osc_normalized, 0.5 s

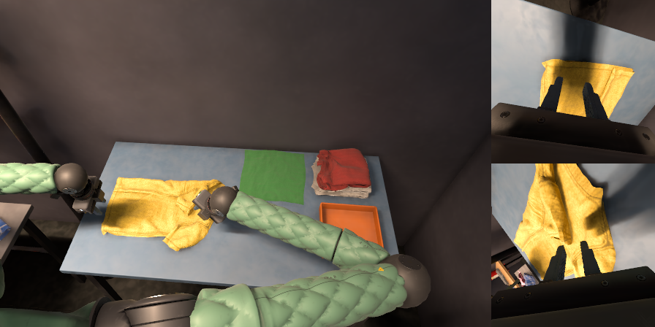R 563 -300 71, 42 39 -82, -53 -63 -57, 25. L 616 36 100, 17 -4 -98, 96 -23 17, 35. Base. Camera -86 -366 1097, 63 -9 -77, -15 -99 -1

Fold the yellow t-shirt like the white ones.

[-0.025, -0.012, 0.032, -0.039, 0.011, 0.036, 0.54, 0.000, 0.000, 0.000, 0.000, 0.000, 0.000, 0.36, 0.000, 0.000, 0.000]
